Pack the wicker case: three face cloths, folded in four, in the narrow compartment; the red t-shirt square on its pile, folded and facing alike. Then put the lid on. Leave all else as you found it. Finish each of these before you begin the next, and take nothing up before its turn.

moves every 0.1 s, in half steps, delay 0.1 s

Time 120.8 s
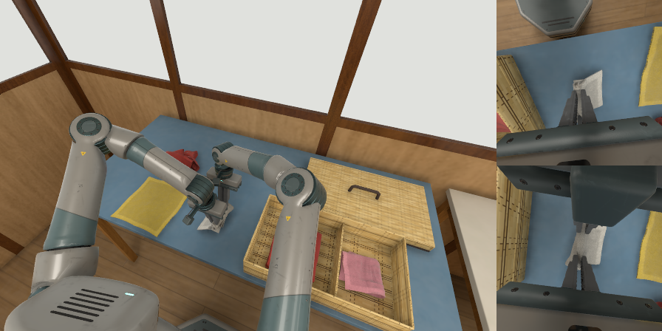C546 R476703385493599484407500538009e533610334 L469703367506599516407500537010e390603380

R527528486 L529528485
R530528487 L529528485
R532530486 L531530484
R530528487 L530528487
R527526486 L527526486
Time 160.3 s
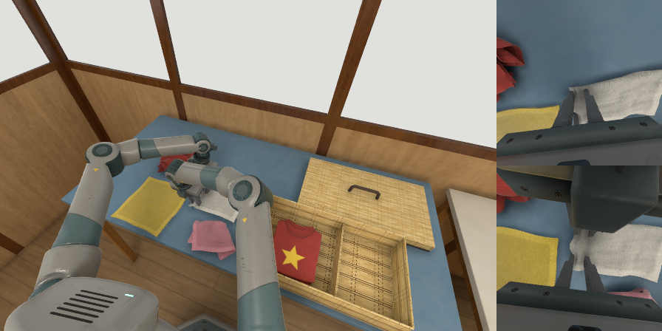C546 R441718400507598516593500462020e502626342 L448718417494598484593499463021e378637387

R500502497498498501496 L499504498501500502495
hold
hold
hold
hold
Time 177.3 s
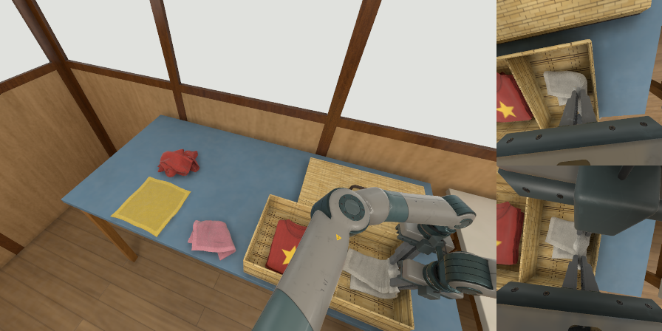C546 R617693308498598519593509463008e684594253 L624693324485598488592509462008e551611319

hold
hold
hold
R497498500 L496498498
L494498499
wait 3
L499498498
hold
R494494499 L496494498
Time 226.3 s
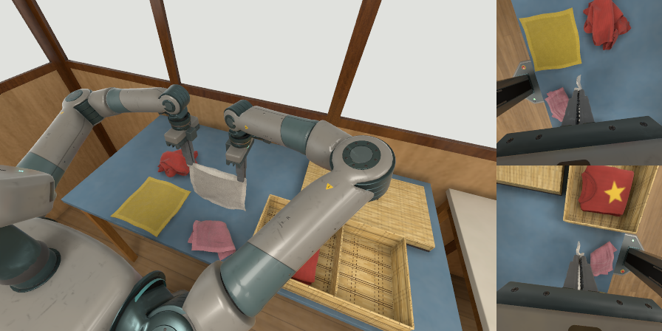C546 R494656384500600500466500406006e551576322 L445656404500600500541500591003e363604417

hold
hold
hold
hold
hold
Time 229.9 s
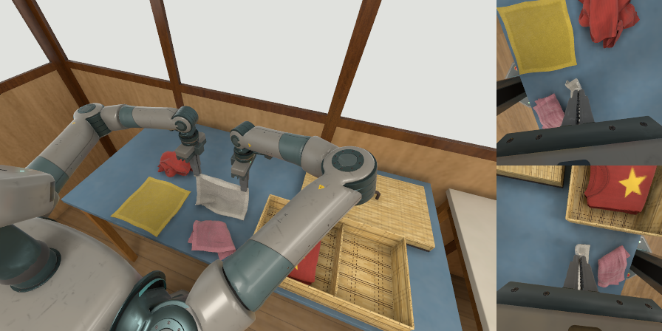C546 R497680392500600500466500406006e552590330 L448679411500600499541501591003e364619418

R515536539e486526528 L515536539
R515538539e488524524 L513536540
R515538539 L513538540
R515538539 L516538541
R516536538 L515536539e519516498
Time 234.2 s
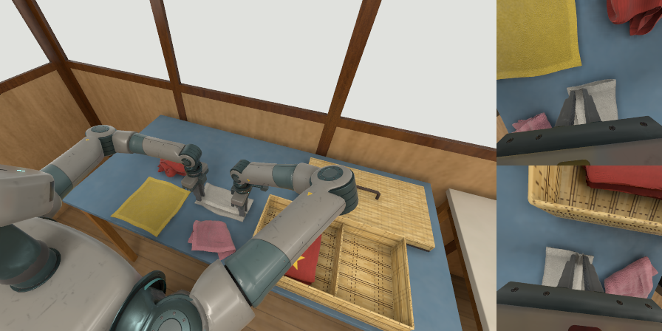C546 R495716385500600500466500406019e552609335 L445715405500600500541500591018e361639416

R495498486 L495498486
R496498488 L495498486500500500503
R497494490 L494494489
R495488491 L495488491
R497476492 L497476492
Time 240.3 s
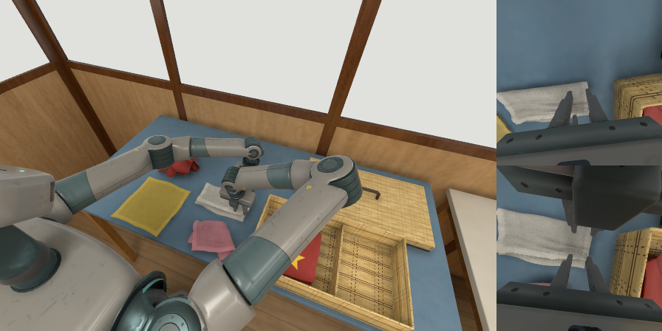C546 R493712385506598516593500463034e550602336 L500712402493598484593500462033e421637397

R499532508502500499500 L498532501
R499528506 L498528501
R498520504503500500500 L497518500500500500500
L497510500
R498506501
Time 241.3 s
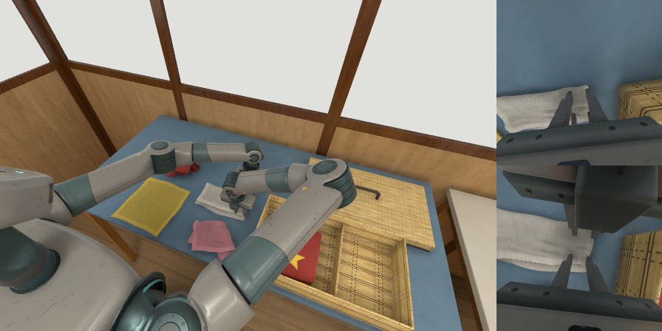C546 R493718387506598518593501463030e549605338 L500718403493598483593500463029e422641396

hold
hold
R499504498500500500496 L497502500500500500496
hold
hold
hold
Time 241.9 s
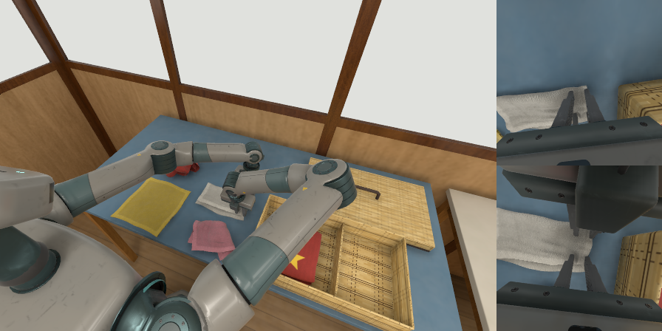C546 R493718387506598518593501463026e549605338 L500718403493598483593500463026e422641395

R499506498499500498496 L497504500499500498496
hold
hold
R499504498500500500500 L497504500500500500500
R499504498500500500495 L497504500500500500495
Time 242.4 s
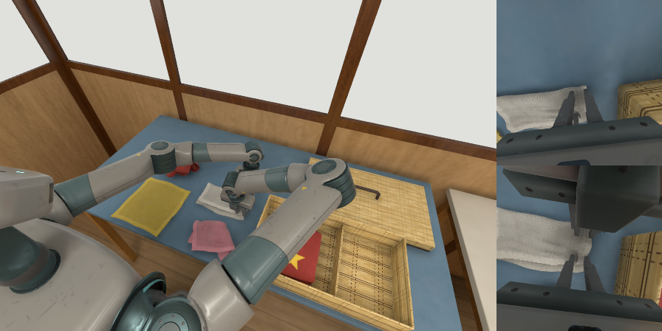C546 R493718387507598518593500463023e549605338 L500718403493598482593500463023e422641395

hold
hold
hold
R499506498500500500496 L497504500500500500496
hold
hold
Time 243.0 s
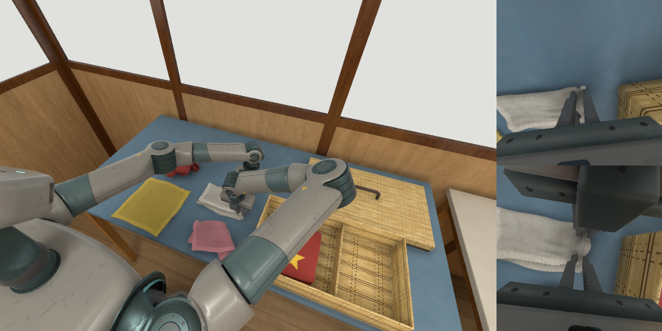C546 R493718387507598518593501463017e549605338 L500718403493598482593500463015e422641395

hold
R499504498500500500492 L496504498500500500492
R499504498500500500492 L496504498500500500492
R499506498500500500495
hold
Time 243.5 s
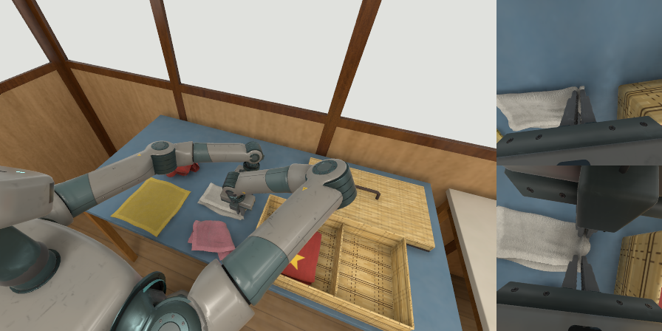C546 R493718387506598518593501463006e549606338 L500718403492598482593500463007e422641395

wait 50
R496502498499500498500 L496498501499500498500
R494496499498500497500 L493492500
R491486502496500495500 L490484503498500494500
R488476501496502495500 L485474504498500494500
R485466504497502492500 L484464505497498492500
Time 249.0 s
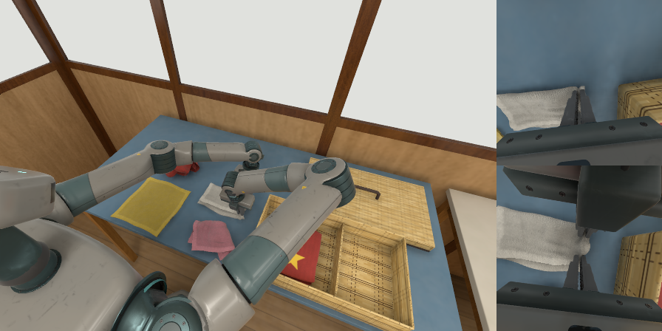C546 R492717387508598517593499463005e548604339 L499717403494598482593499462006e419640398

R484460502497502492500 L482458503497498492500
R484460502497500492500 L484460502497498492500e469482522
R487464503497500492500 L484464502497500492500
R488472504498500494500 L487472503498500494500
R491480502 L490480503
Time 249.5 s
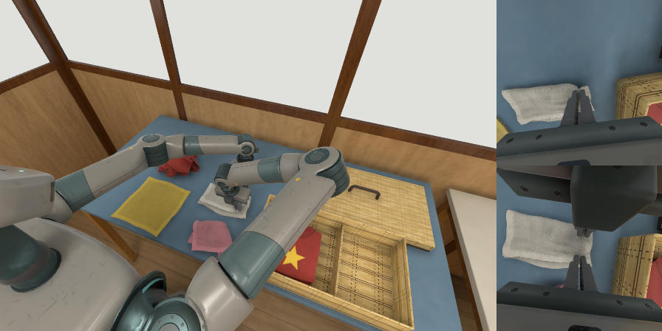C546 R490710388512598515592494462005e544599342 L496710404499598480593493463006e413637402

L494486499
L496492498499500498500
R499496498
hold
R497498500
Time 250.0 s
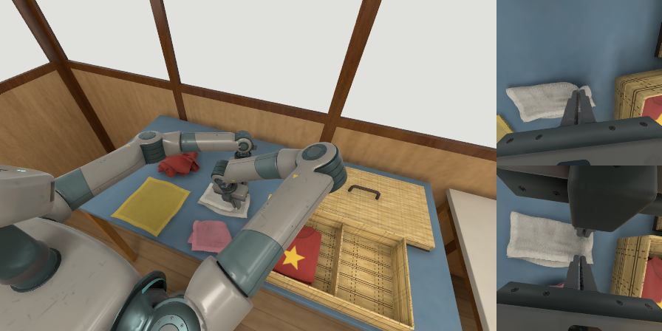C546 R489707389514598515592493462005e543597343 L495707404501598479593491463006e411636404

hold
hold
R498502497 L499502498
R499506496 L499506496501500502500
R501514492501500502500 L501514492502500503500
R504520489504500505500 L501520489502500506500
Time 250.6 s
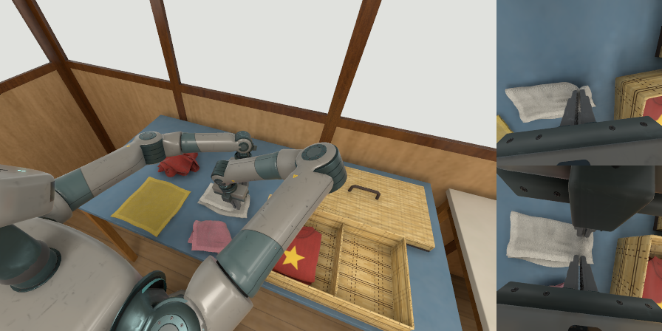C546 R489708388514598515592493462005e543598343 L496708404500598479593492463006e412637403

R505524486503500508500 L505524486503500508500
R506528485503500508500e523522485 L506526485503502508500
R506528485503498508500 L506528485503502508500
R506526485502498506500 L505526486503500508500
R507520487502498506500 L506520488
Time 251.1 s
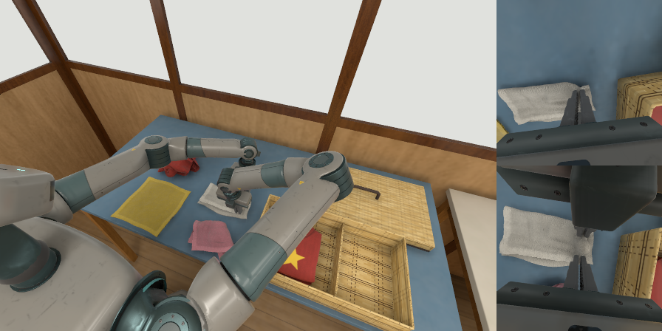C546 R491714386509598517593498462005e547601340 L497713402495598481593498463006e416638400

R507514490501500504510 L507512490502500503509
R510506493 L508506491
R510500493500500500520 L511502491501502502515
R510498493 L508498494500500500500
R508496494500500500504e513514487 L506496495500500500504
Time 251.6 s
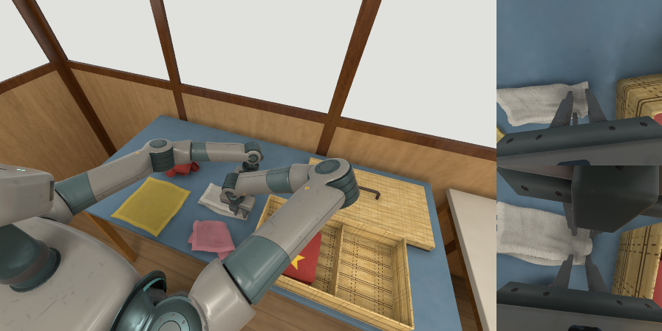C546 R493716384507598518593500463031e550604336 L500716400492598482593500462030e421640396

R503492498 L503490498
R497486500500500500505 L500486500502500499505
R494480502 L494478502
R491474505502500499505 L490474503500500500505
R491476505 L491476502
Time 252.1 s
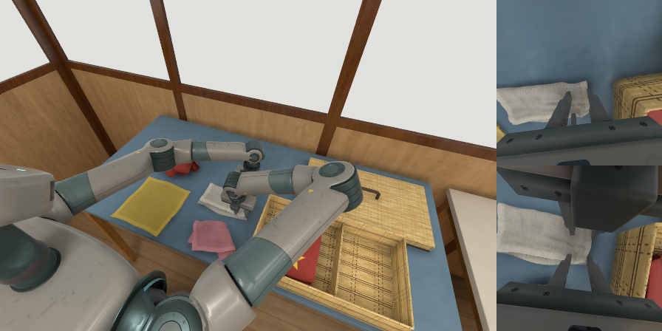C546 R493714384506598518593501463045e552604335 L500713400493598483593500463044e421638397

R492480503 L494480502
R496488501 L496488501
R497492500
hold
hold
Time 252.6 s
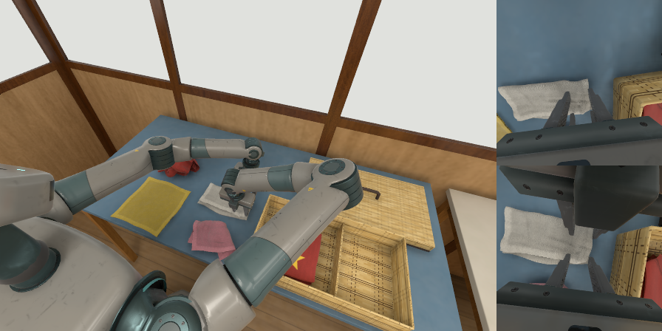C546 R493711385507598518593500463045e551602335 L499711400492598482593500462044e420637397

hold
R497504500 L497502500
R497508502 L497508502
R496518505 L495516504
R493524508 L495524506
R495528509 L493528508
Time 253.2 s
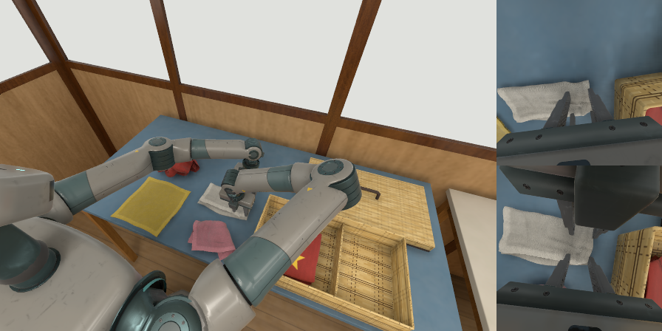C546 R492714385507598518593500463045e551604336 L499713401492598482593500462044e421638397

R493528510 L495528509
R495524509 L496522508
R494516505 L496516505
R497508502
hold
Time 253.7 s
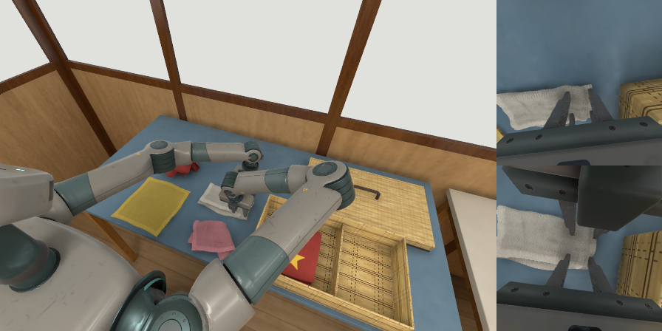C546 R492718387507598518593500463045e550608338 L499718403492598482593500462044e421641396

hold
R497506500500500500494 L497506500500500500494
hold
hold
L497504500
R499506498500500500497 L497504500500500500497
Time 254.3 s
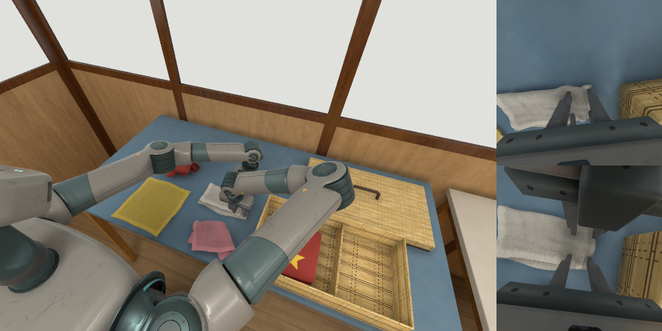C546 R492718387507598518593501463039e550608338 L499718403492598482593500462038e421641396

hold
hold
hold
R499506498499500498495 L497504500500500500495
hold
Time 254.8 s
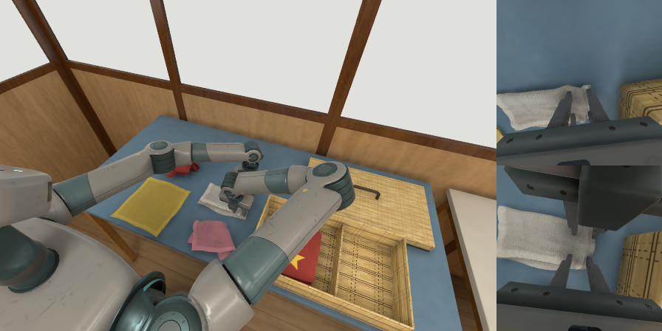C546 R491718387506598518593501463032e550608338 L499718403492598482593500462031e421641396

hold
hold
R499506498500500500496 L497504500500500497496
hold
hold
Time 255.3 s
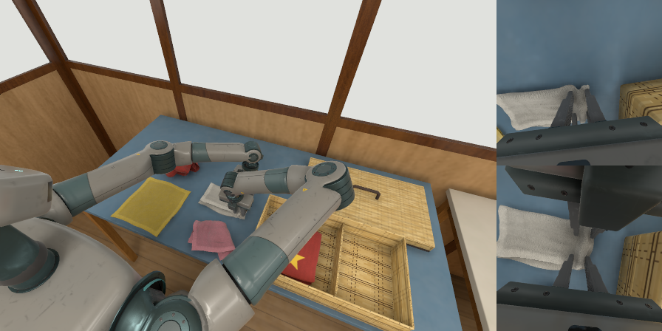C546 R491718387507598518593501463028e549608338 L499718403493598482593500462028e421641396

L496504498500500500500
hold
R500506497499500498495 L496504498500500500495
hold
hold
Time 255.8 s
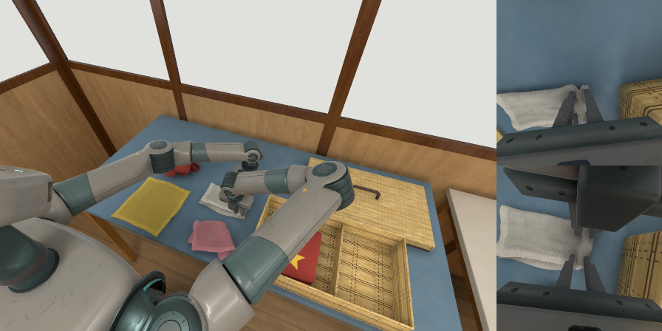C546 R491718387507598518593501463024e549608338 L498718403493598483593500462024e420641396

hold
R499506498498500501496 L499504498498500501496
hold
hold
hold
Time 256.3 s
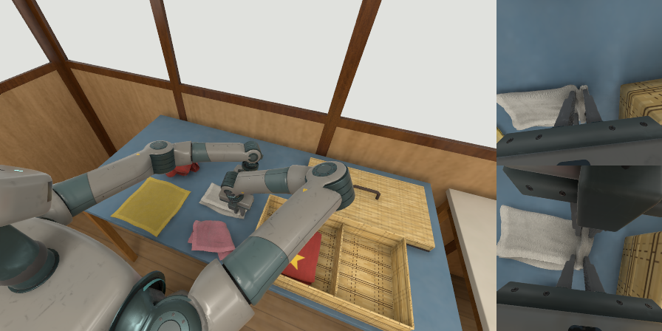C546 R491718387506598518593501463021e550608338 L499718403492598482593500462020e421641396

hold
R500506497499500498495 L496504498502500499495
hold
hold
hold
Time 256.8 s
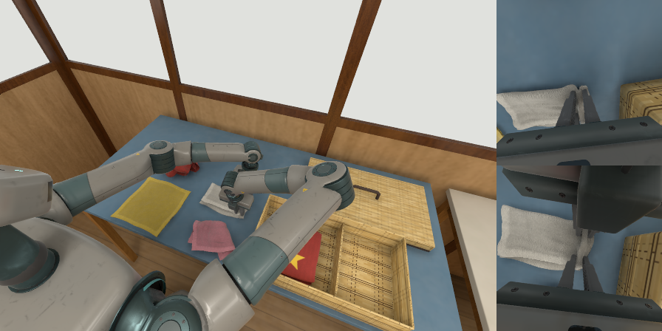C546 R491718387506598518593501463018e549608338 L498718403493598483593500462016e421641396

hold
R500506497500500500491 L498504497498500501492
R499506498500500500491 L498504497498500501492
R499506498500500500494 L499504498499500498494
R499506498499500498494 L499504498499500498494
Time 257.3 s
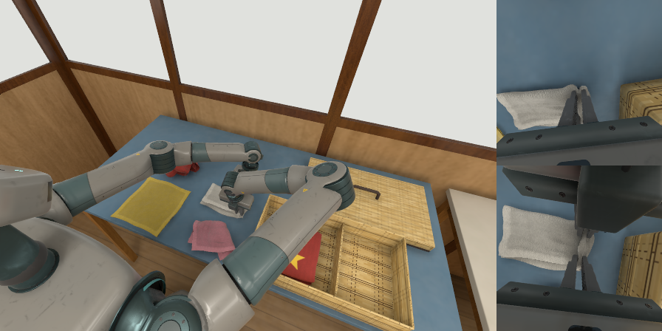C546 R492718387506598518593501463010e550608338 L499718403492598483593501462011e421641396

R499506498499500498495 L496504498499500498495
R499506498499500498495 L496506498500500500495
R500506497500500500495 L496506498500500500495
hold
hold
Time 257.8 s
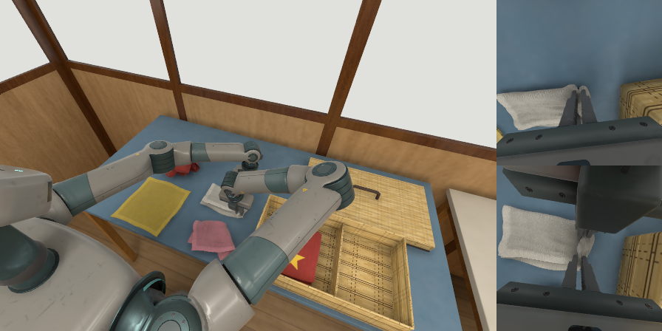C546 R492718387506598518593501463010e550608338 L498718403493598483593500462009e421641396

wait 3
R499500498 L496498498
R496492498498502497500 L494492499499498498500
R493480500498502494500 L491480502496498495500e484488515
R488468501497502492500e475470520 L487468503497498492500
R485458504497500490500e471464522 L484456505495498491500
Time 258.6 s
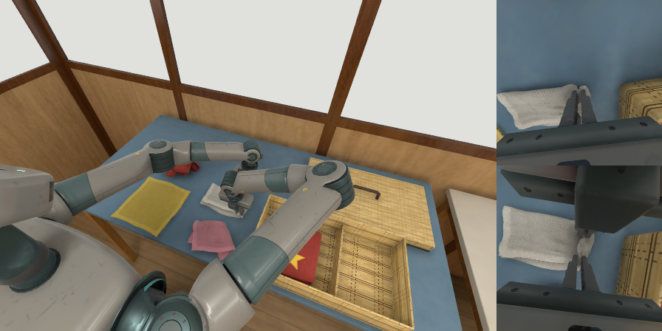C546 R491717387507598517593500462010e549607339 L498717403494598482593499463009e419641397

R484452502497500490500e467462523 L481450505495500491500
R482456503496500488500 L481454505495498491500
R482460503494502489500 L481460505496498488500
R480468507494502489500 L479468506496498488500
R478472507495502486500 L475472510495498486500
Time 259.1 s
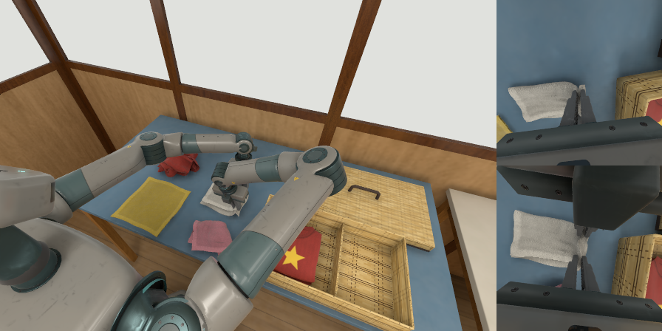C546 R488708389515598514592491462010e541598344 L495707404502598479593491464007e408637405

R472476509495500486500 L472476509495498486500
R470476510495500484500 L467478510495498486500
R467478513495500484500 L464478512493498485500
R463480514494500482500 L463480514492498483500
R461484515492500483500 L461484515492496483500
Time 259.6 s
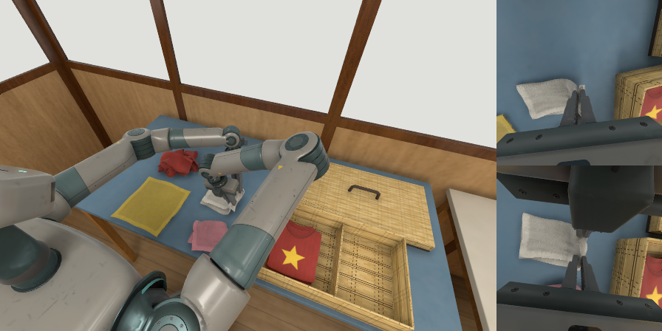C546 R483703391524596511591482462010e532595350 L489703407511596476592481465007e398637409

R461486515492500483500 L461486515492496483500
R463488514494500482500 L463488514492496483500
R464492512495500484500 L464490512493498485500
R466496511495500484500 L467496513493498485500
R469500512495500484500 L467500513493498485500e438522505
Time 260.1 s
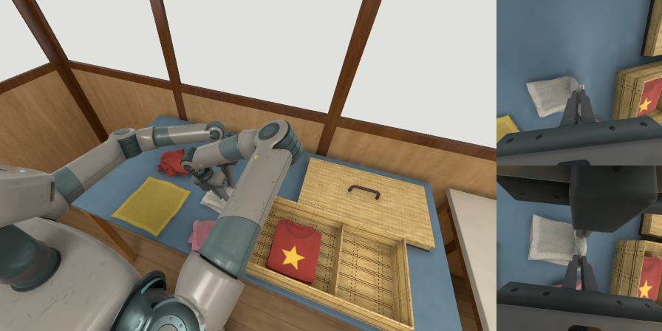C546 R475700395537593506587468463010e514593361 L481700410524593471589467469007e380642414

R469504512495500484500 L467506513494496482500e435524504
R469508512494500482500 L467508513494496482500
R467510513494500482500 L467512513494496482500
R468512514494500482500 L468512514492496483500
R471514512495500484500 L470514513493498485500
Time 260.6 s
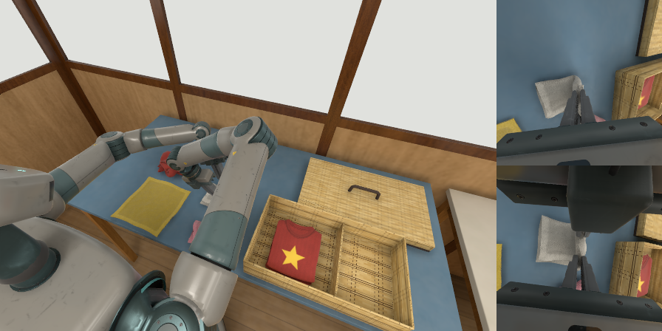C546 R468702398548588502582455465009e499597367 L474702414536588467585455473007e366647414

R475516510495500484500 L473516511493498485500
R477516510496500485500 L476516508495498484500
R479516509497502487500e449540516 L479516509495498486500
R482518506496502488500e463550514 L480516507496498488500
R485520504496502488500e469554512 L485518507496498488500
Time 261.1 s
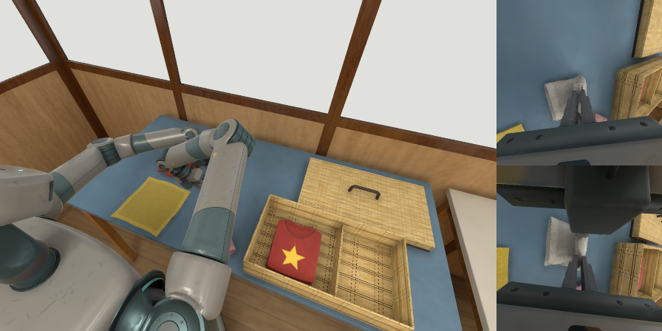C546 R462706400557582498577446466009e487604371 L468705416545582464580445476007e357653412

R488522504496500488500 L485522504496498488500
R488522504499500488500 L488522504496498488500
R487522503497500490500 L488522504497498490500
R488520501498500491500 L490522503497498490500
R491516502498500494500 L493518500
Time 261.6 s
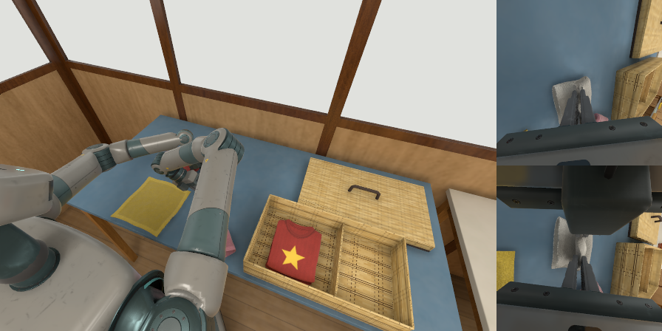C546 R460710402563577496572439467009e481611372 L465710418551577462576439479007e352658410

R496512501499500496500 L496512501
L500504500499500498500
R500502497
hold
hold
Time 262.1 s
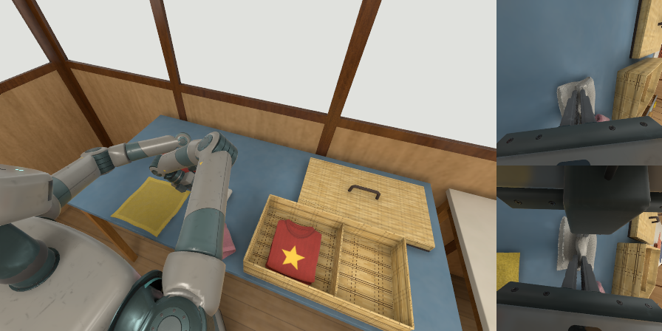C546 R458713402566575495570437468009e477614373 L464712418554575461574436480007e350661409

hold
hold
R503498498 L505500496
R505498496
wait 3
R500498497500502500510 L502496496502500499505
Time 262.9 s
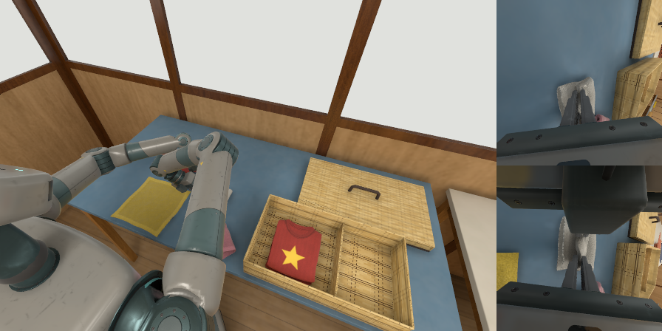C546 R459713402565575495570437468009e477614373 L465713418554575461574436480007e351661409

R502496496500502500515 L502496496500500500517
L503494498
R503492498500500500512 L503492498500500500512
R503492498 L503490498
R503490498 L502490496
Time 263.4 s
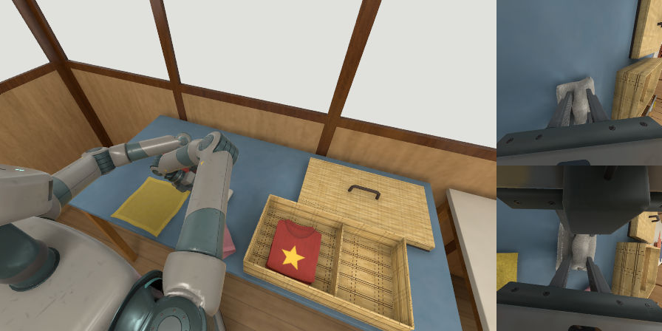C546 R459712402565575494570437468036e477613373 L465712418554575462574436480036e351660409

R499490498 L498490497
R493490500 L493490500
R485490504501500502500 L485490504500500503500
R479488506502500503503 L478490507501500504503
R475488510502498506500 L472488509502500506500
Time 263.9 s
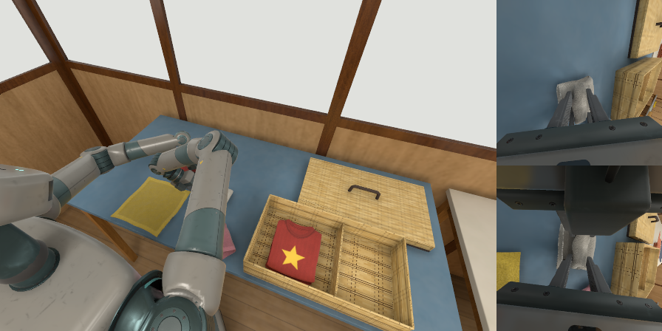C546 R457711403565576495571437468037e477613373 L464710418554575462575436480037e350660410

R470488510503498508500 L470488510503502508500e488478507
R469486512503498508500 L469486512503502508500
R469484512503500508500 L470484510505502509500
R470482510503500510500 L467482510505500509500
R467480510505498514500 L467478510505500514500
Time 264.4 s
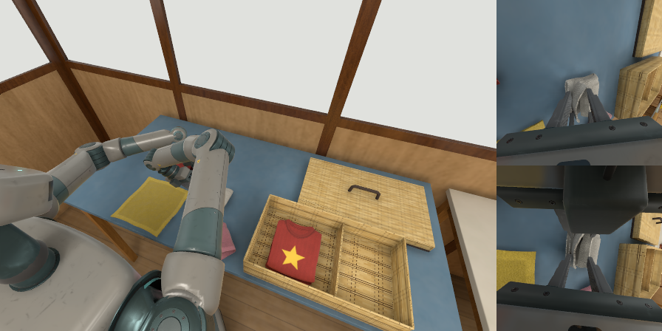C546 R450708406561579497574442467039e474611373 L456707421549579463578442478039e346655411

R467474510505498516500 L467474510507502515500
R467470510506498518500 L467470510506502518500
R470468510507498520500 L469468512507502520500
R472470509507498520500 L470470510507502520500
R476476508505498516500 L478474507505502516500
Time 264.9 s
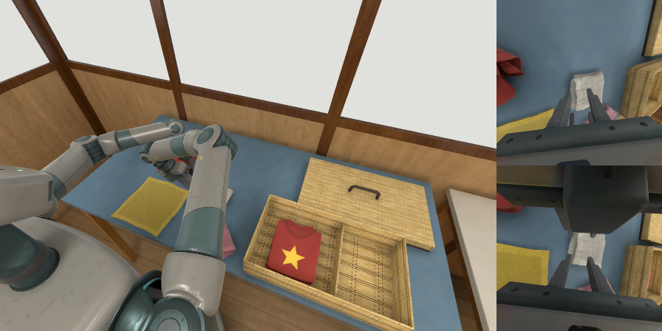C546 R444702408550587501582454466039e478606372 L449702424538586467584453474039e345647413

R484482505504500512500 L484482505504502512500
R491488502 L491488502
hold
hold
hold
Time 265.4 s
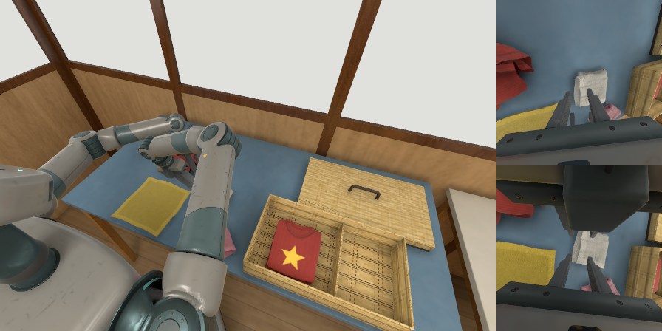C546 R441700409545589503584458465039e480605372 L447700425533589468586458473039e346644414

R502498496501502502503 L494494499501500502500
R502498493502504503504 L486488501502500503500
R504496489506508508500 L471478505505500506500
R506496485509512511500 L459470509509500508500
R508496481509516515500 L444462513510500510500e470462503
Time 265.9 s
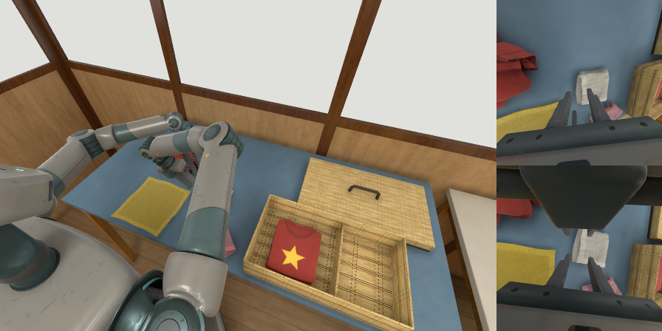C546 R441700408543590503584461462043e481604372 L444698426531590470587460472039e345643414

R510496480509520515503 L435456514511500511500
R510494477511524517500 L426452519513500513500
R510494477510528520500 L422452517514500515500
R512494476511530521500 L421454515514500515500
R513496477511530521503 L424456513514500515500
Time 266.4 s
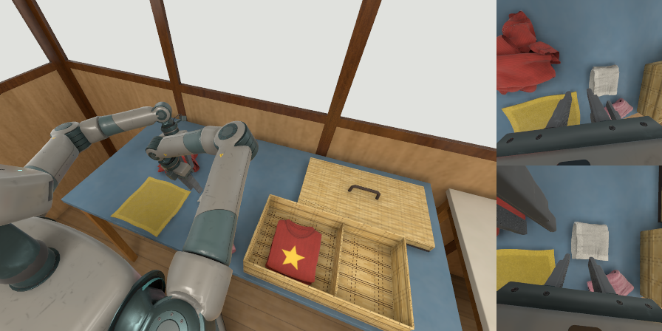C546 R444699404531595505579477444046e495602369 L428688430523595479591472469039e334633414

R513496480509530518500 L432464510512500516500
R511496484508532517500 L439470506511500514500
R509498488507532515500 L449482499510500513500
R511500491505532514503 L455490491509500511500e478482494
R511502494507532512500 L460494480507502510500
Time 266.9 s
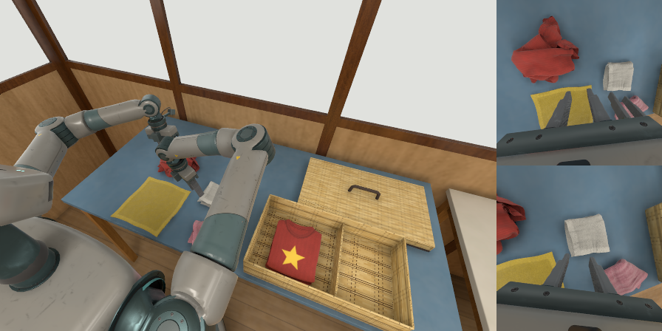C546 R446699401520598505566490426052e505602366 L415682432514598487593483467039e326628412

R512502499506534511500 L460498470508502507497
R512504503506538511500 L457500457508502507497
R513506507504542512503e522510493 L455502449508502507500
R516508511504544512500 L452502441506502508500
R516508511504544512500 L450502435506502508500
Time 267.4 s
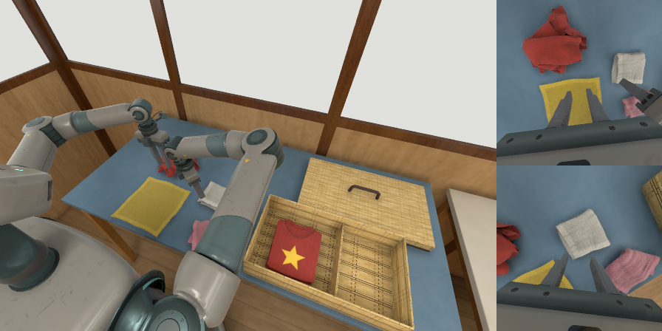C546 R448700403513599504543498410055e511604364 L405683423508599493593490465036e318626409

R517510512505546509500 L452502431506502508500
R517512515505548509500 L452502428506502508497
R515512516502548509500 L454504427505502506500
R516512518502546509504 L454504430505502506500e463496481
R518512517502546509500 L457504435e468492482
